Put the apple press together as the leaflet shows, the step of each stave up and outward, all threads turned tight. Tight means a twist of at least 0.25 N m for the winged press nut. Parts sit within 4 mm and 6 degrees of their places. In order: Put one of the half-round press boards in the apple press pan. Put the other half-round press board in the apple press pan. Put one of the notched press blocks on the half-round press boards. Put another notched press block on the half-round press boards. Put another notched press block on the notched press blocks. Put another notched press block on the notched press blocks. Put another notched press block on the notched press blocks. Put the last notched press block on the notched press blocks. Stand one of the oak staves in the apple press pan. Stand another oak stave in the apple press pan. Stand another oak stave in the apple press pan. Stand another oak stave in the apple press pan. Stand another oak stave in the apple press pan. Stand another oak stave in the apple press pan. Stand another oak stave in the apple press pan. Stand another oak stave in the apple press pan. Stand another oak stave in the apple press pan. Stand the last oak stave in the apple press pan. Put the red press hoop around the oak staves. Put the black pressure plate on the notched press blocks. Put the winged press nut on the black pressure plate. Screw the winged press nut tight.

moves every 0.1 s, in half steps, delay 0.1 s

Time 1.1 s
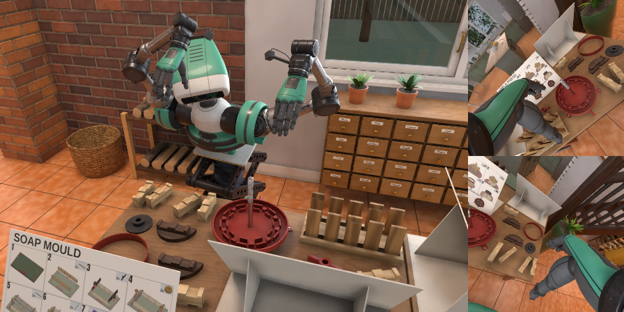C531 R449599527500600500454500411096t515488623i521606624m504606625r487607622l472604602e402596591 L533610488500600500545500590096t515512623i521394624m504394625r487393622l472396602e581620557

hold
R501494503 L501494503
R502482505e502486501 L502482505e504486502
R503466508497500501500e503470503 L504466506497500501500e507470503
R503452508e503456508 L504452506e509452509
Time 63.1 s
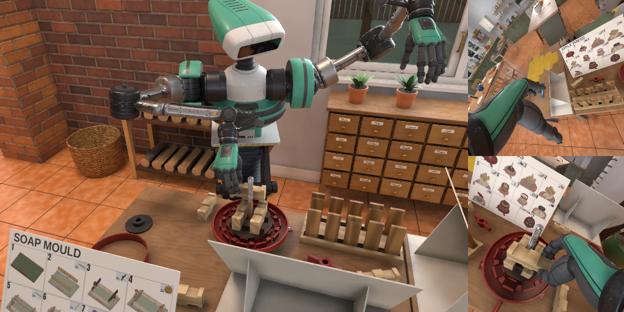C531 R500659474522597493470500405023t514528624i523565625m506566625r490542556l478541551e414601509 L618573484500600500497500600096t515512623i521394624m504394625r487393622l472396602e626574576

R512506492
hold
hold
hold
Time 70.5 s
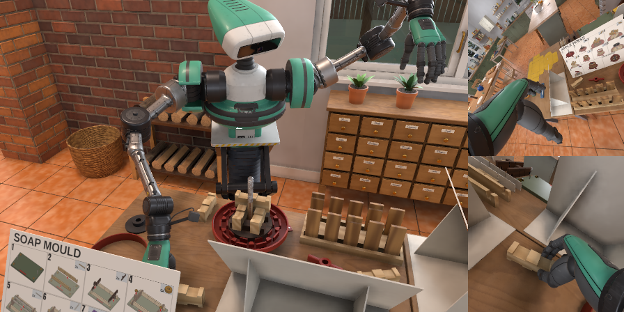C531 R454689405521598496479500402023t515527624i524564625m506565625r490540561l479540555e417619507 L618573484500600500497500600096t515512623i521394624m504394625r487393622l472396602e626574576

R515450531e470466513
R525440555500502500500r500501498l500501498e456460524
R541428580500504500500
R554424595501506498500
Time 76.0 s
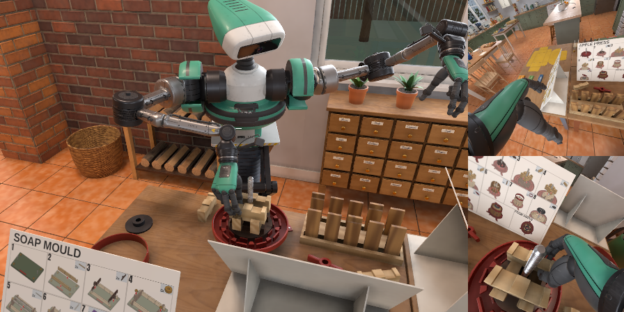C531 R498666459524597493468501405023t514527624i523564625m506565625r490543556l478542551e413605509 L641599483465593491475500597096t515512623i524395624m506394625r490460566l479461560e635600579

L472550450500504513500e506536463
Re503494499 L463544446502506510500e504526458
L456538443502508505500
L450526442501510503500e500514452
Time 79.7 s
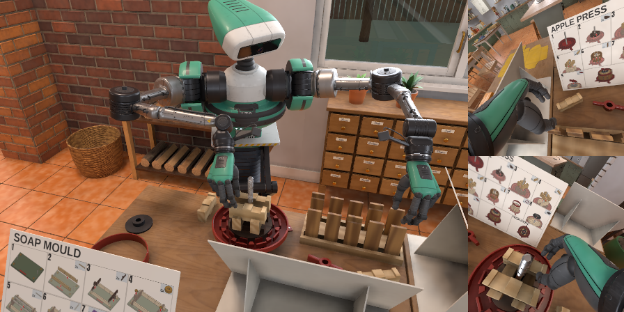C531 R492655459523597494472501404036t515521624i524572626m506572625r490540563l479539557e405600516 L604653426479598499490499599041t515482624i524427625m506425625r490460566l479461560e624601534

R382448495501446516500r500500502l500500502 L489590457498498499500t500501500i500498500l500500501
R374454493501436518500 L490586460t500503500r500500501l500500501
R370460491498434519500r500499501 L492578465t500501500e467528456
R371460494495434520500 L493562473
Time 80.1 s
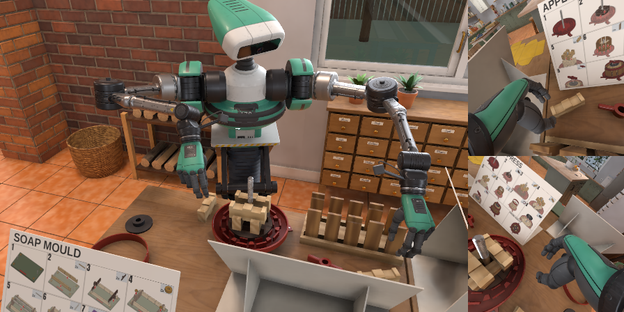C531 R468645458514599501509500400036t515521624i524572626m506572625r490541565l479539560e389602535 L601672418479598498490499599040t515481624i524426625m506426625r490459566l479461560e617607525

R376460496494438519500 L497544479
R393466499495450515500 L498532486
R415474499495464511500 L498522490
R441482499498478505500 L498512495
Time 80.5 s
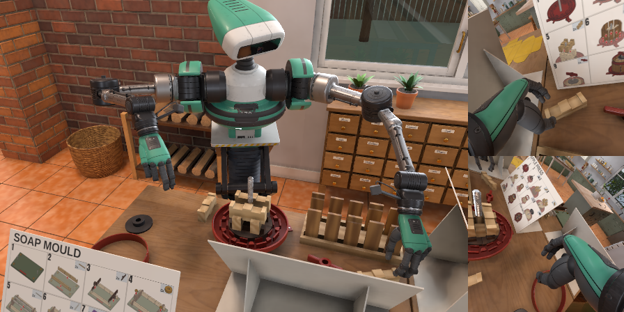C531 R441637457502600500548499412036t515521624i524572626m506572625r490540566l479539560e383604547 L600682414479598498489500599040t515481624i524426625m506426625r490459566l479461560e613611521

R461490498
R480496500
R493498501
hold
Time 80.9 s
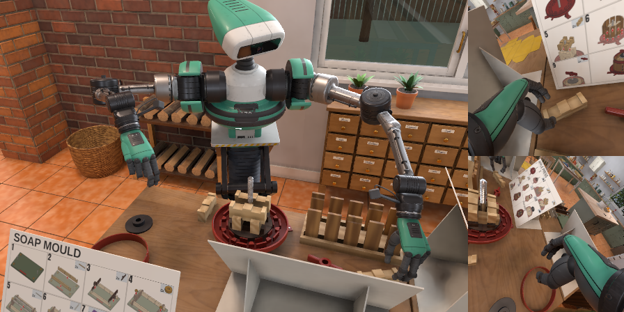C531 R436636457501600500552499415036t515521624i524572626m506572625r490540566l479539560e383605549 L600682414479598498489500599040t515481624i524426625m506426625r490459566l479461560e613612520

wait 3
R500500500 L502498501
hold
hold
R502500501
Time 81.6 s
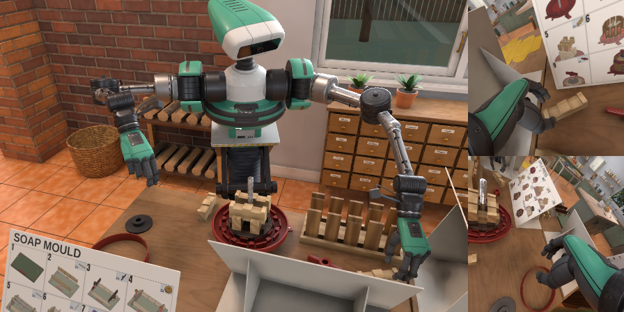C531 R436636457501600500552500414036t515521624i524572626m506572625r490540566l479539560e383605549 L600682414479598498489500599040t515481624i524426625m506426625r490459566l479461560e613611521

hold
R500500500
L499506502
L496516505
L493526506501500498500
L496532505
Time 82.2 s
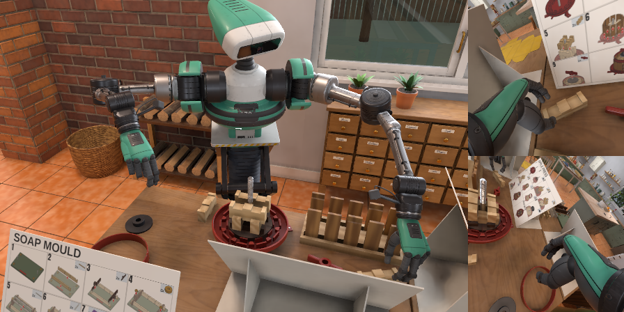C531 R436636457501600500552500414036t515521624i524572626m506572625r490540566l479539560e383605549 L600684414479598498489500599040t515481624i524426625m506426625r490459566l479461560e613612520

L497530501
L500524500
L500516500
hold
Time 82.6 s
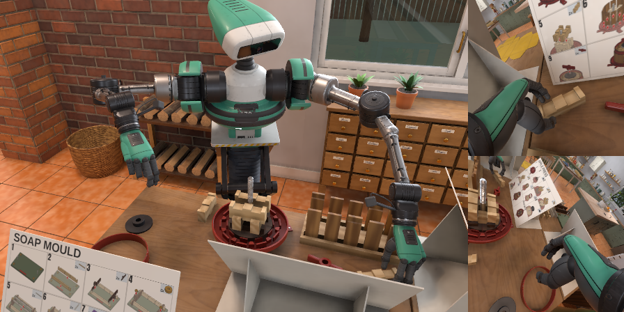C531 R436636457501600500552500414036t515521624i524572626m506572625r490540566l479539560e383605549 L599690415480598498489500599040t515481624i524426625m506426625r490459566l479461560e612615520

hold
hold
Lt500495500i500504500m500505500
hold
Li500504500m500505500
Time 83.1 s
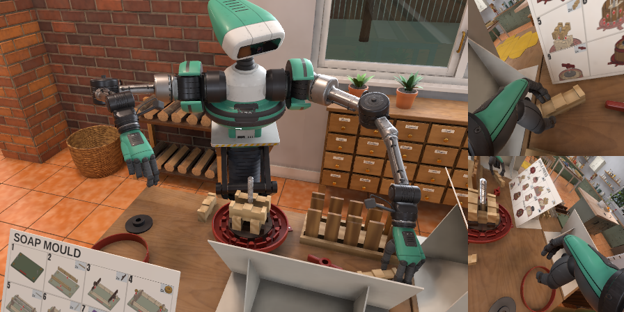C531 R436636457501600500552500414036t515521624i524572626m506572625r490540566l479539560e383605549 L599690415480598498489500599033t515477624i524429625m506430625r490459566l479461560e612615520

Lt500496500i500504500m501505500
Li500504500m501505500
Lt500496500i500504500m500505500
Lt500501500i500504500m499500500
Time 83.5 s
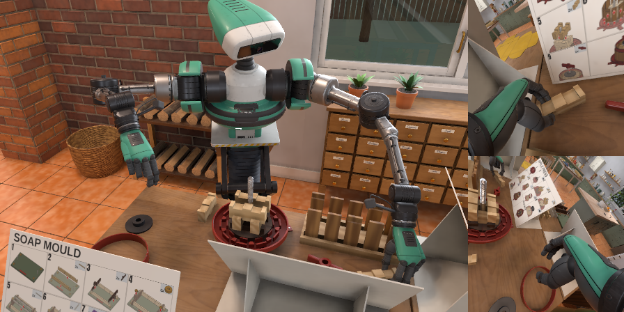C531 R436636457501600500552500414036t515521624i524572626m506572625r490540566l479539560e383605549 L599690415480598498489500599026t515475625i524434625m506434626r490459566l479461560e612615520

Li500504500m500500499
Lt500495499i500501500m500503499
Lt501485497i499504499m500507498r500500497l500500498
Lt502478494i499507497m499510496l501500497
Lt502477494i499509497m499511496r500500497
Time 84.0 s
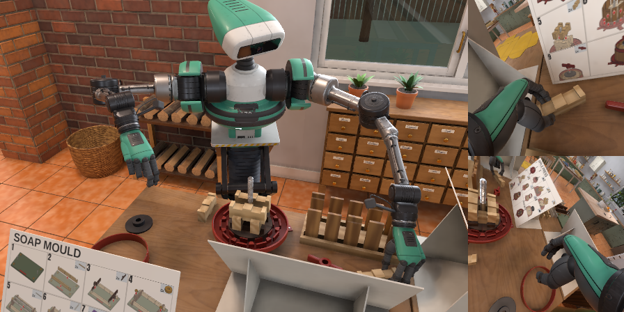C531 R436636457501600500552500414036t515521624i524572626m506572625r490540566l479539560e383605549 L599690415480598498489500599024t515474624i524435625m506435625r490460565l478461559e612615520

Li499510497m500512496r500500497l501499497
Lr500500497
L500488500t501479493r500500497l500500498
L499472502m499512495r500500497l500500498
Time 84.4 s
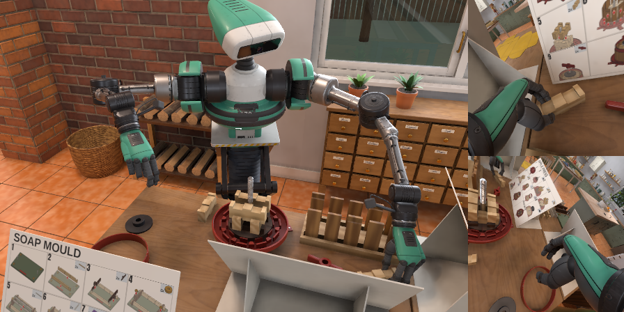C531 R436636457501600500552500414036t515521624i524572626m506572625r490540566l479539560e383605549 L599690415480598498489500599023t516473625i524435625m507436626r490460561l479460555e612615520

L494444504500508500500
L483416508499518502500r500499497l500499498e516466514
L467400514499534502500e514466513
L452402522502550501500
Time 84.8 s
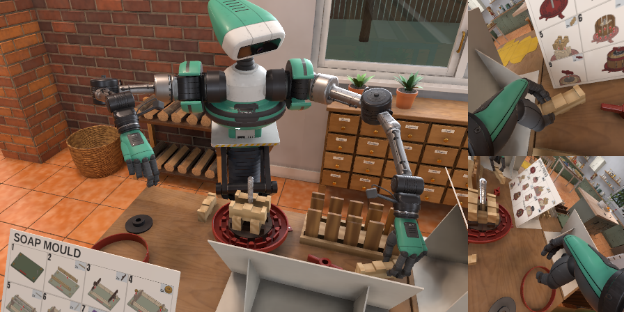C531 R436636457501600500552500414036t515521624i524572626m506572625r490540566l479539560e383605549 L597677415479598499497500600023t516473624i524435625m506436625r490459558l479459553e615609522

L431410530502564501500r499499499l500499499
L415424538501572503500
L403436544501576503500
L395450547501578503500r500499499l500500499e475490478
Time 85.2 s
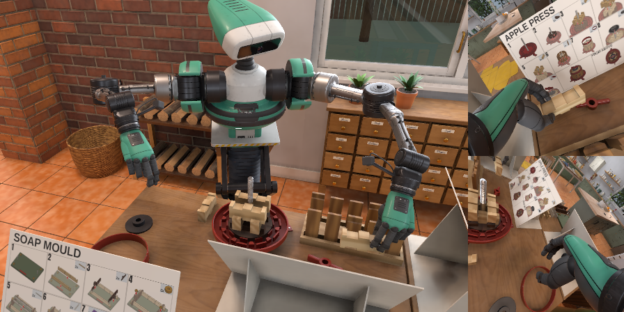C531 R436636457501600500552500414036t515521624i524572626m506572625r490540566l479539560e383605549 L583660422481598509541500591023t516473624i524435625m506436625r490458557l478458552e614607522

L388462548501576503500
L385470551502576501500
L384478553504576502500
L384482553504576502500
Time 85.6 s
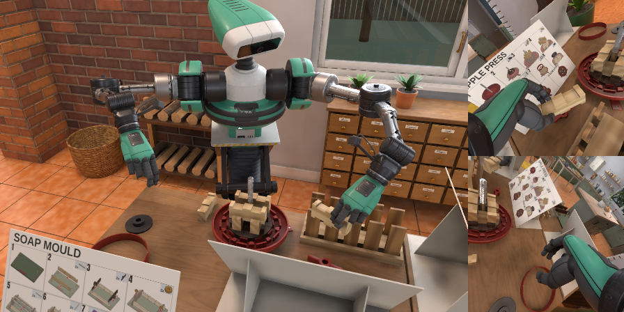C531 R436636457501600500552500414036t515521624i524572626m506572625r490540566l479539560e383605549 L561653433488598518582499557023t516473624i524435625m506436625r490457556l478458551e607606516

L382486552504576502500e430496455
L379488553502576501500e421494455
L383492550503572499500e412496458
L385498549503568499500e405500461
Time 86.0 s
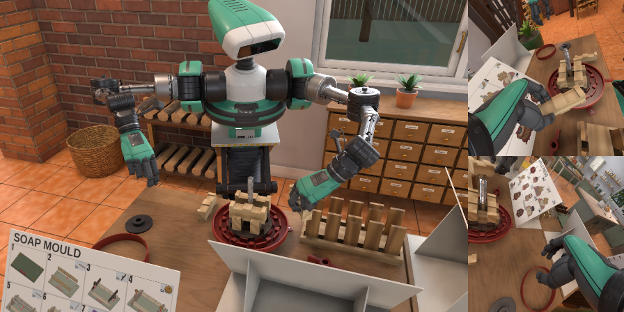C531 R436636457501600500552500414036t515521624i524572626m506572625r490540566l479539560e383605549 L537650444499597523600499507023t516473624i524435625m506436625r490457556l478458551e592605507

L398504541503556499500e410504470
L415508532502538501500e430506479
L440510521502520501500e456506491
L461510513500510500500
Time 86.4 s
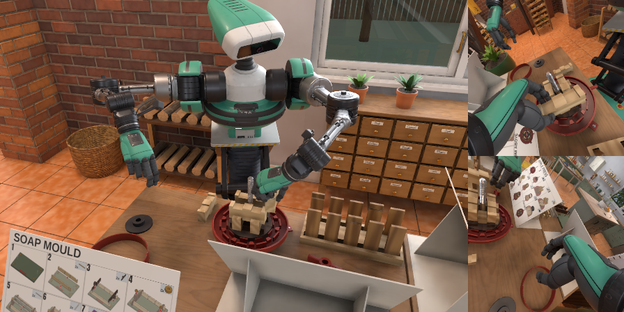C531 R436636457501600500552500414036t515521624i524572626m506572625r490540566l479539560e383605548 L518651451508597523596499473023t516473624i524435625m506436625r490457556l478458551e577606502

L475506506
L482506505
L489504504
hold
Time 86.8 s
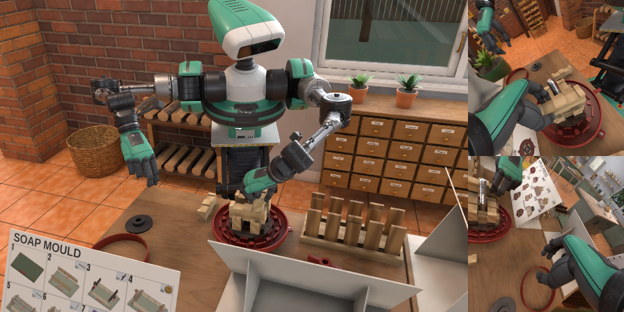C531 R436636457501600500552500414036t515521624i524572626m506572625r490540566l479539560e383605549 L513653453508597523595499470023t516473624i524435625m506436625r490457556l478458551e575607502

hold
hold
L496504505501502503500
L492512507500504504500
L495516506498504504500
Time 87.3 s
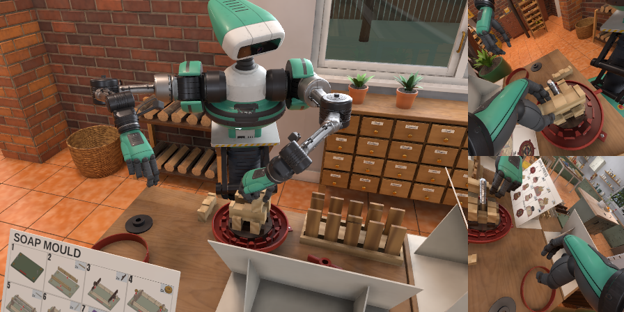C531 R436636457501600500552500414036t515521624i524572626m506572625r490540566l479539560e383605549 L512654453507597523595500469023t516473624i524435625m506436625r490457556l478458551e575608502

L499516502
L500518500
L500518500
L500510500
